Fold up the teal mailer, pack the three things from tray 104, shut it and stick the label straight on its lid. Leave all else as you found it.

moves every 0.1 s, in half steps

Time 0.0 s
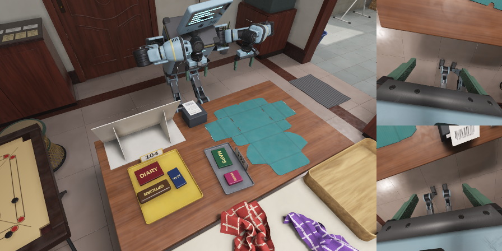C547 R507690528500600500407500463110e432649520 L587697568500600500407500463110e634657627

hold
hold
R502500504502502499500
R504502509505504497500
R506502517511506495500
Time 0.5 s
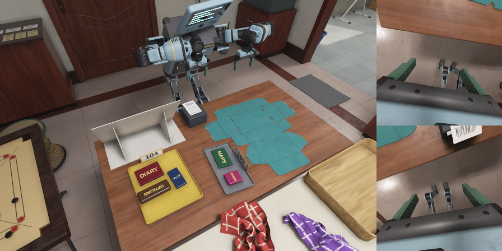C547 R508691529501600503406502465110e432649520 L587697568500600500407500463110e634657627

R509502522514508493500
R512500528518510491500e490506498
R514498533523514488500e488506499
R515494539527516487500e486510498
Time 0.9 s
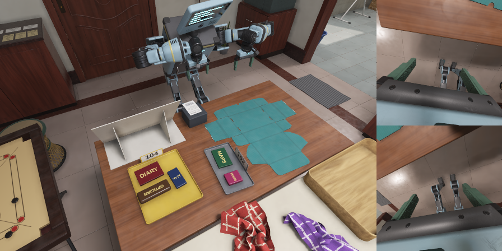C547 R511690536509598517404513474110e430650520 L587697568500600500407500463110e634657627

R517492543531518487500e483514497
R521486547538522486500e486512498
R523478551542526486500
R524470553545530487500
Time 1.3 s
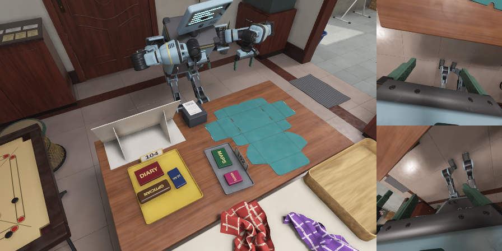C547 R515687546524588540404528497110e427653519 L587697568500600500407500463110e634657627

R524462553550532488500e480524496
R525450550557534489500e479518499
R527440545563536491500e479520499
R525430537567536496500e477526498
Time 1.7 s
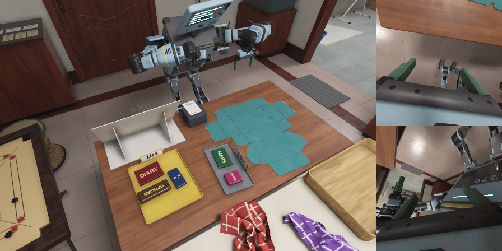C547 R521675556543563564410527534110e422658519 L587696568500600500407500463110e634657627

R524420526572538497500e473526500
R523412515577540502500e470524502
R522408500583540505500e472526503
R518406482587538508500e474530502
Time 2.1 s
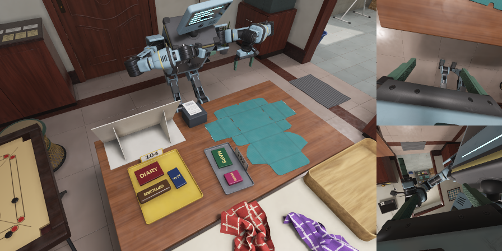C547 R526656558563523574425494566110e417663519 L587697568500600500407500463110e634657627

R515408463592538510500e469530504
R513410445596536513500
R508418427600532517500
R505432411605530517500
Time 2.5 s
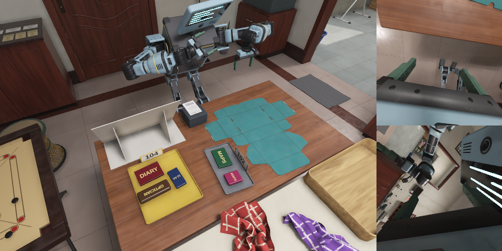C547 R528638545581483556446439558110e411668520 L587697568500600500407500463110e634657627

R500448397607528518500
R496468388611526521500
R495488382614524522500
R497510381612524522500
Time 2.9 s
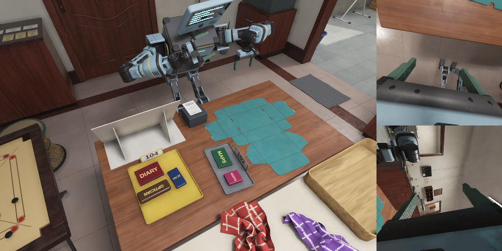C547 R527633521593466516466406499110e404674522 L587697568500600500407500463110e634657627

R500528388607524522500
R503542403600524522500
R505554420592522523500e498498501
R504564431588522523500e502494499
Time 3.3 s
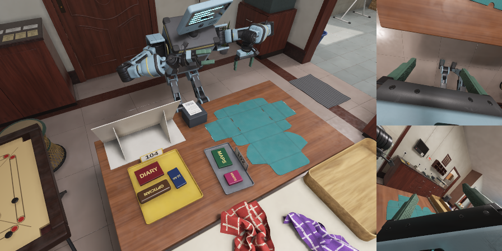C547 R528643501597484480475425439110e402674523 L587697568500600500407500463110e634657627

R502570445584524525500
R496574457580526525500
R488580470576526527500
R481584480573526526500
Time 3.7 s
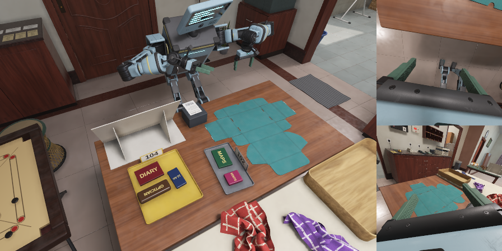C547 R526659493591519463471466411110e403672522 L587697568500600500407500463110e634657627

R474582493570526528500
R469580504566526530500
R462576514562528530500
R460572522557528530500
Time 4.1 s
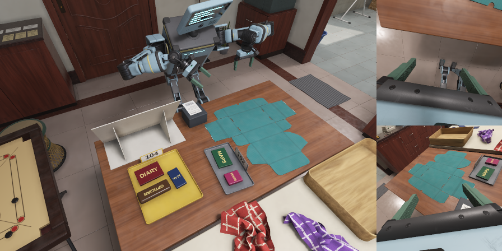C547 R519676494576555464456502410110e404670522 L587697568500600500407500463110e634657627

R454564529554528531500
R452556533549526531500
R449550537545524531500
R447542538540524531500
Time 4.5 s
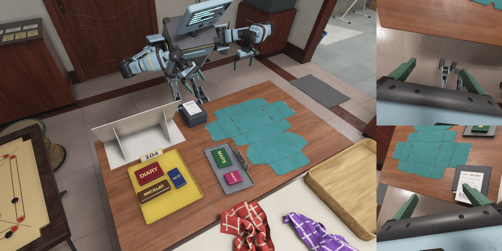C547 R508687502554581476437520425110e406667522 L587697568500600500407500463110e634657627

R448534539536522531500
R450528538530520530500
R451520536528518529500
R452516533525518528500
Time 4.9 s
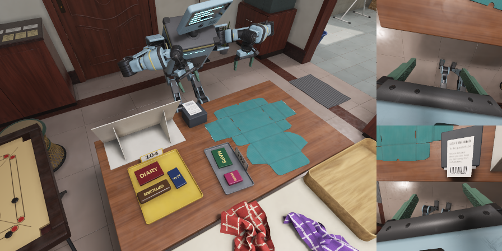C547 R498693510532594489422520440110e406665522 L587697568500600500407500463110e634657627

R455512531521516525500
R461506529516512523500
R463504525515510521500
R468502521512510519500
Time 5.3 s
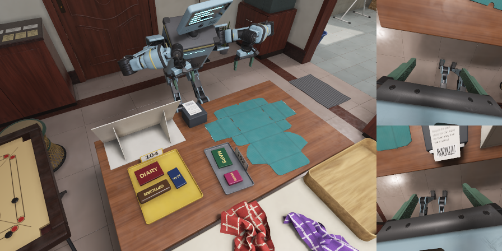C547 R489694516516599499414513450110e407663522 L587697568500600500407500463110e634657627

R474500515510508515500
R480500514508506512500e504502498
R485500510505504511500e505502497
R489500505504502507500e504502498
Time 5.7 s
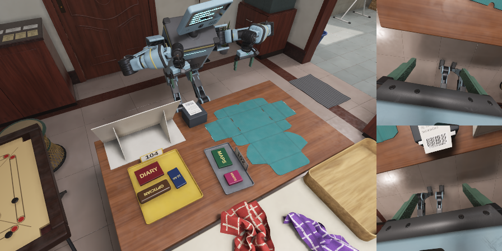C547 R485694518507600503411508454110e407663522 L587697567500600500407500463110e634657627

R495498503
hold
hold
hold
B502502500
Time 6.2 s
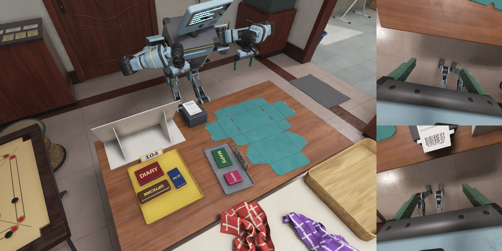C547 R484694518507600503411508454110e407663522 L587696568500600500407500463110e634657627

B507507498
B514513497
B521518496
B526523495
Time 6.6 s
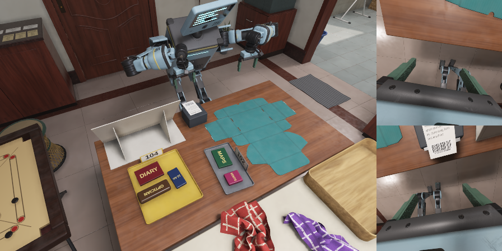C547 R491694515507600503411508455110e413663519 L594696563500600500407500464110e640657623

B530527494
B534531493
B537533492
B539535492
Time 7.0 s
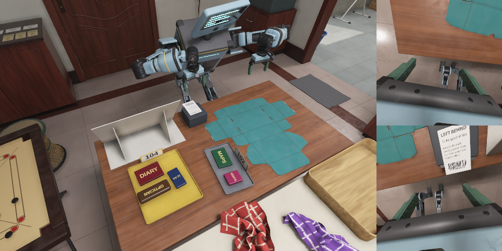C547 R507694506507600503410508457110e427663513 L610697552500600500406500466110e657657612

B541536492
B541536492
B539535492
B537534492
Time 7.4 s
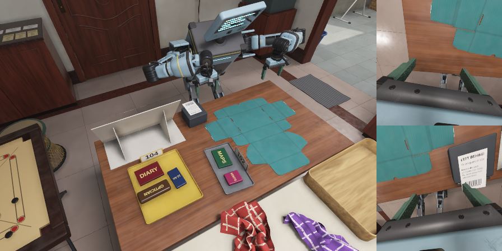C547 R524694495507600503409508459110e445663504 L629697538500600500405500468110e677657597

B534531492
B531527493
R498500501 B526523495
B520519496
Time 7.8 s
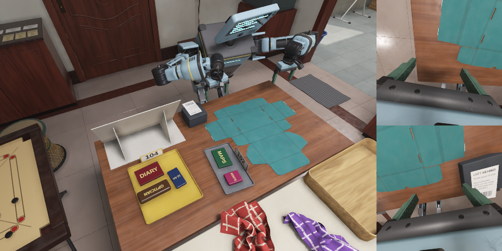C547 R537694487507600503408508461110e459663497 L642697528500600500405500470110e692657585

B514513497
B508507498
hold
hold
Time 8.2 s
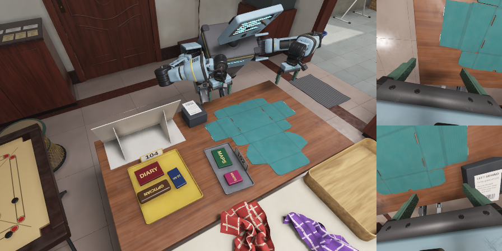C547 R539694485507600503408508462110e463663495 L645697526500600500405500470110e697657582

hold
hold
hold
R500534500500502500460 L471528492499498503460
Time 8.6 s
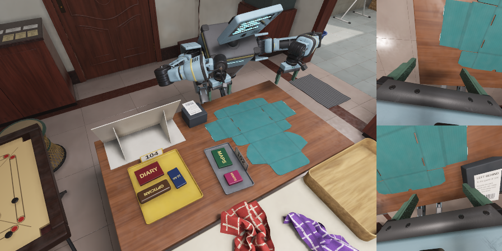C547 R539694485507600503408508462110e463663495 L645697526500600500405500470110e697657582

R500568500500502500460 L442556487497494504460
R499588498501502502460 L430570481498494505460
R499588498500500500460 L430570481498494505460
R500588500500500500462e489536501 L431570483498494505464e479514445
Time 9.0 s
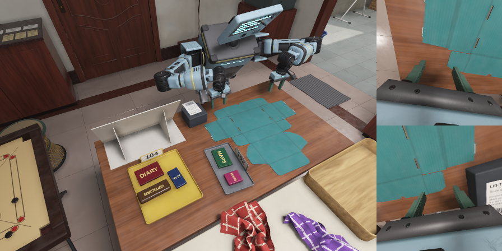C547 R539713485507600503408507462060e461671494 L630712522496600499406496466059e694661572

R500586500e492532502 L432568485498494505500e475514445
R500568500 L444560486498494505500
R500548500 L456554488
R500532500 L475544495
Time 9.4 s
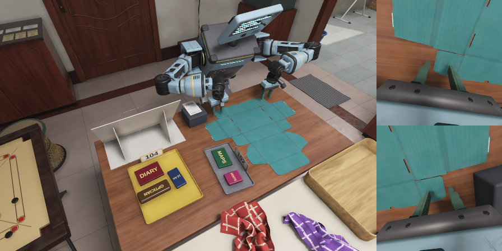C547 R539726485506600503408507463044e460677495 L619725519494600498407493463044e689664562

R500528500 L490534498
R500524500 L497528499
R500522500 L500526500498500501500
R500514500 L501516502
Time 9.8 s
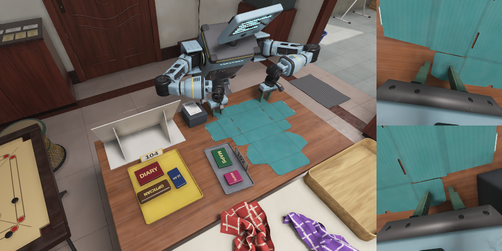C547 R539730485506600502408507462044e459679495 L618729519494600497408493463044e688667560

L501514502
hold
R500512500
R502512499 L500512500
R508508503 L496508497
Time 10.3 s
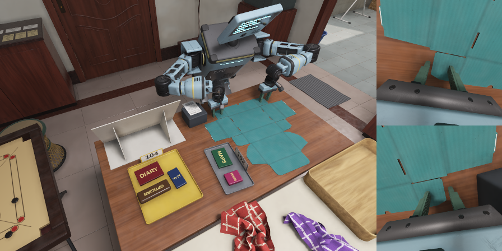C547 R539730485505600502408506462044e460679494 L618729519494600497407494463044e688667559

R513504504 L493504495
R519502506 L487502493
R519500506 L487502493
R513496504 L491496496
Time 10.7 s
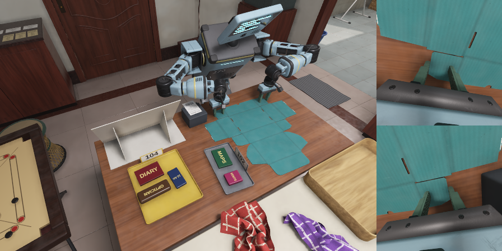C547 R541730486505600502407506463046e462679493 L617729518495600498407494463046e687667558

R508488503 L494488496499500503500
R508478503 L492478497e498482501
R509472504 L489472496
R514470506 L486468494
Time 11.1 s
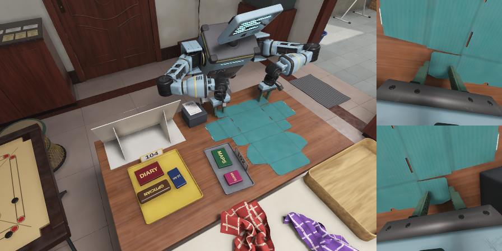C547 R542726486505600502407506463046e462678493 L616725518495600498408494462047e686665558

R517468507 L483466493
R524464508502498495500 L477464489498500505507
R528466511e514480493 L473466487496500506500
R533470513503500492500 L468468485496500509500
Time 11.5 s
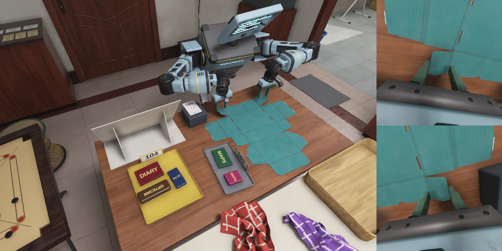C547 R545719487506600503408506462046e465674492 L613718517494600498408494462047e684661556

R538474514503500492500 L462474483
R542480517504498491500 L457478481496502511500
R545486518505498488500 L456486479496502513500
R547494519507500483500 L454494480493500517500e487500487
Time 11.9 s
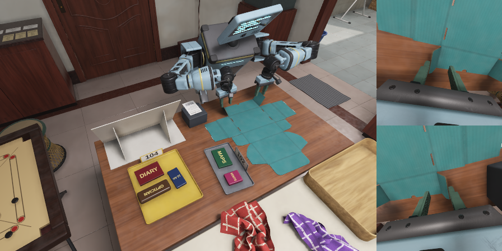C547 R552713490511599504408511462045e471671490 L605712514489599496408488463046e680659552

R547500519508500480500 L454500480492500520500
R547510519510500479500 L456510479491500522500
R545518518511500477500 L459518480491500522500
R538526514513500476500 L464526482491500522500
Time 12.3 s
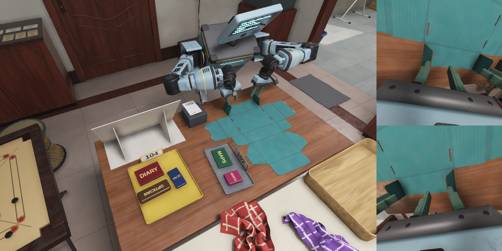C547 R562711494525596509411526464042e473674489 L596710510475596490411473463043e679661550

R530534512511500477500 L469534487491502522500
R528530511509500478500 L474530488491502522500
R523526511506500481500 L479526493492500520500
R515530508506500486500 L484530495494500514500
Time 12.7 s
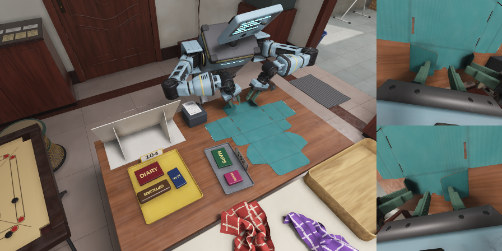C547 R568718497539591516416542466044e471682490 L590717508461591485416458466044e681669551

R511532504504500489500 L489534496496500509500e506520504
R505530502 L495532498498500505500
R503526501501500497500 L497526499
R502518499e498502501 L499518498
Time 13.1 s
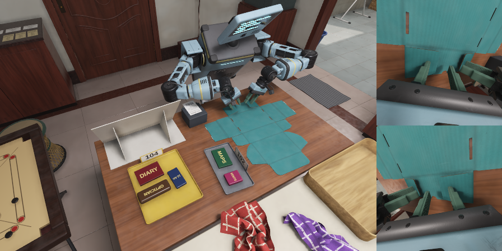C547 R570724498543588517418547467044e469686490 L589723507456588483418453467044e682673551

R500510500 L499508498
hold
hold
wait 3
R497500499501500502500 L502502499499500498500
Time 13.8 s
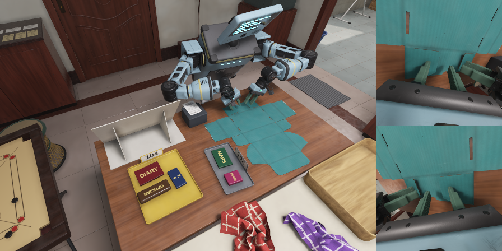C547 R570725498543588517418547467043e469686490 L589724507457588483418453467044e682673551

R486476494496500511500 L515476504502500490500
R469450487492500520500 L532448511508500480500
R448444477489500528500 L554442518512500474500
R437458464488500530500 L569458517512500470500
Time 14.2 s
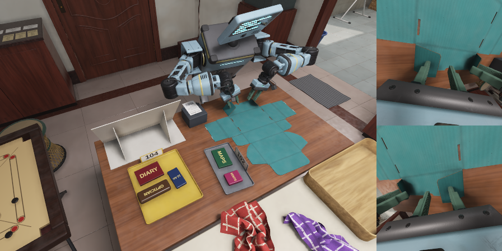C547 R563717495532594513413534465044e470679490 L595716509468594487413466465044e682666552

R462476434490500525500 L572478479512500474500e496464506
R496490406492500520500 L569490437508500480500
R514504393495500516500 L567504415506500486500
R513512391496500511500 L569514414505500488500
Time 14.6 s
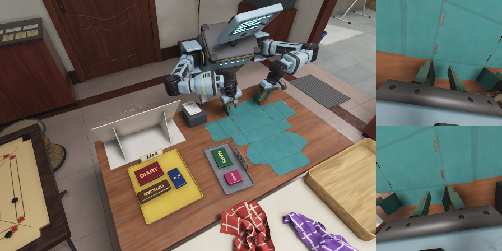C547 R559714477517598507409518463044e476674488 L610713499483598493409481463044e680662551

R508518391496500509500e547498488 L573520417503500492500
R504526391495500507500e544500489 L574526420503500492500
R504528391496500506500e553502489 L575528422503500492500
R503530389496500506500e558504491 L573530423503500492500
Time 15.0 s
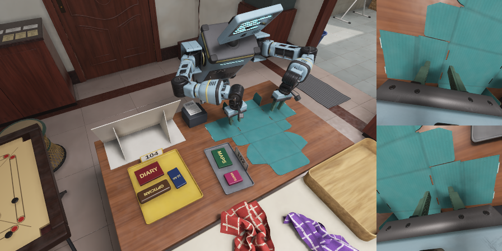C547 R560719454511599506408512463044e486674486 L626718482488599497408488463044e677666547

R502530392494500505500 L573530423500500491500
R502532401496500504500 L570534429501500493500
R503532429497500504500 L548532449500500496500
R502534463497500504500 L524532472
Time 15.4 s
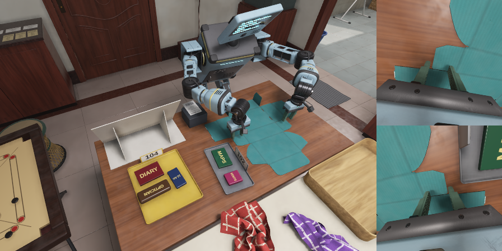C547 R561725435507600504408508463044e500676485 L639724468492600498407492463044e672670541

R500534487 L506532490
R500532496 L501530497499500498500e499508498
R502522499 L500522500
hold
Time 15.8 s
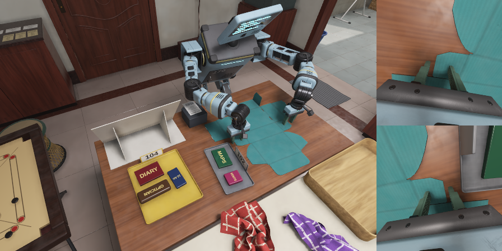C547 R561730433506600503408507462044e501679484 L640729467493600497407493463044e671672541

hold
R508506503 L491508496
R513504504 L483504493
R517504507 L479502490
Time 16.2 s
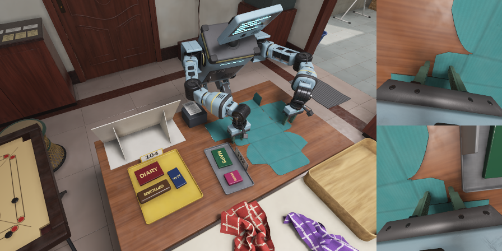C547 R561730433506600502407506463045e502679484 L639729466494600498407494463046e670672540

R516502505 L482502491
R511496504 L488496495
R508488503e503488501 L494488496
R509480504 L492478497
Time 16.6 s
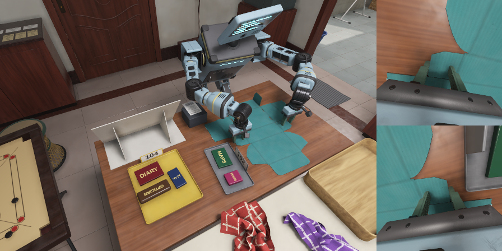C547 R563729434505600503407506463045e503678484 L638728465494600498407494463046e668671539

R512472505 L489472496498500501500
R514470506 L484468495
R519466506 L481466494
R525466510 L476466492498500505500
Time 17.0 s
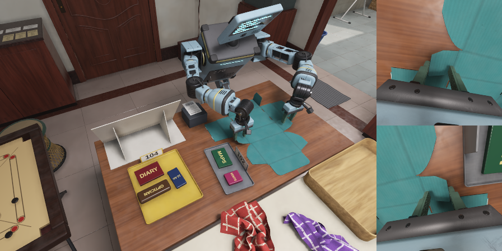C547 R564723434505600502407506463046e504675485 L636722465495600498408494462046e667668538

R530466512502498495500 L470466490
R536468513503498492500 L464468487497500508500
R539474516503500492500 L461472484497500508500
R545480518504500491500 L458480483496500509500
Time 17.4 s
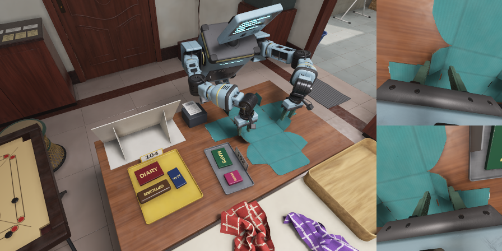C547 R569715436508600503407508463046e508671485 L631714463492600497408491462046e663665536

R547486519505498488500 L453486481495502512500
R547494519508498485500 L453494481495502516500e483498488
R547502519509500482500 L452502479494500519500e490506494
R545510518510500479500 L454510480493500521500
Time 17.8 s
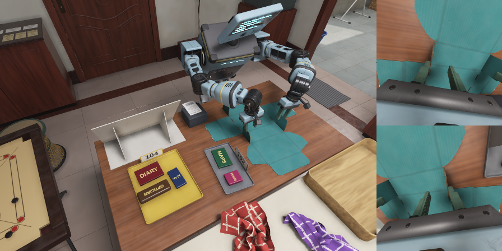C547 R579711440517598506409518463044e512671486 L622710459483598493409481463044e660664534

R545518518511500477500e495522498 L457518481492500524500
R539526516511500477500e489524496 L461528484492500524500
R533534513511500477500 L469536487491500522500
R529532508509500478500 L471534487490500521500
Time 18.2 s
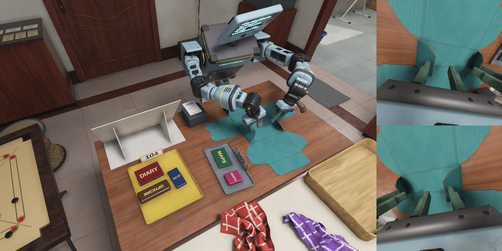C547 R587716443532594513413535465044e511676485 L614714456467594487413465465044e661671534

R522526509508500480500 L478526491492500520500
R515530508506500486500 L484532495495500516500
R511534504504500489500 L489534496496500511500
R507530501 L495530498
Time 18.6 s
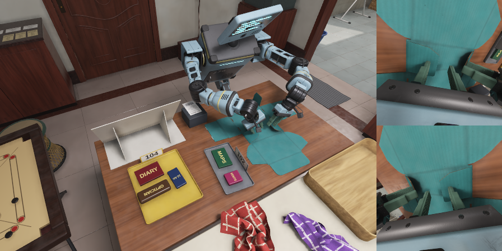C547 R590722445542589517418546466044e509682485 L610720454457589483418454467044e663677535

R503526501501500497500 L497526499498500501500
R501518502 L499518498
L500510500
R500506500
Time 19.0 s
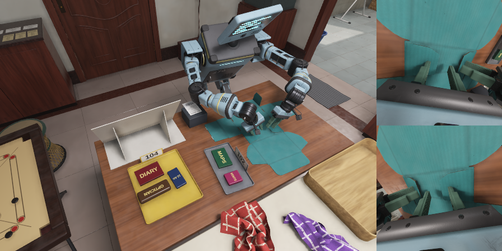C547 R591725445544588517418547466043e508685485 L610723454457588482418453467044e664679535

hold
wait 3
R497500499501500502500 L503504501502500499500e501492502
R486476494496500511500 L513478504504500491500
R470450488493500521500 L532450511508500480500
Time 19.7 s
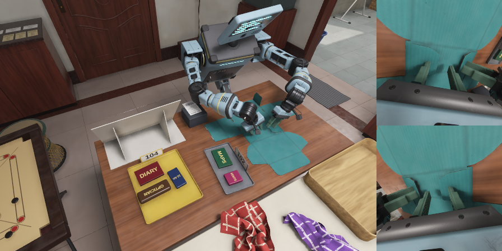C547 R590724445541590517417544466044e509683485 L611722454459590484417456467044e663677535

R448442481489500528500 L551442522511500472500
R434458484488500530500e486452503 L562458534513500471500
R431478514490500525500e448468499 L538476559511500477500
R436490552493500517500e419484498 L509486581509500482500
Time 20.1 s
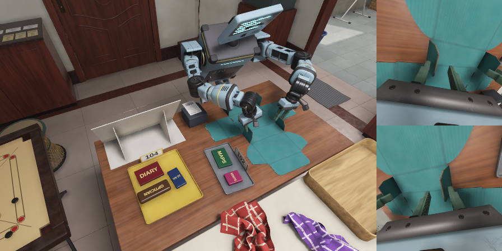C547 R577714443522597509410524463044e505673485 L621713462477597491410475464044e666667538

R427502565496500513500 L506500593506500486500
R417506553495500512500 L524506593504500489500
R406518527496500511500 L551518584504500491500
R399526503499500507500 L572524573505500493500e563500564
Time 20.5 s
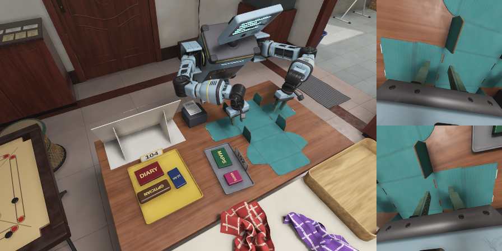C547 R560715453514599505408515463044e485674486 L626714481486599494408485463044e678666548

R395528492499500507500 L582528566504500494500e561504568
R394528490499500507500e421508526 L584528565504500494500e556508568
R396528489497500508500e427506528 L583530564504500494500e550512569
R400532487496500506500e432510529 L580532563504500494500e545514567
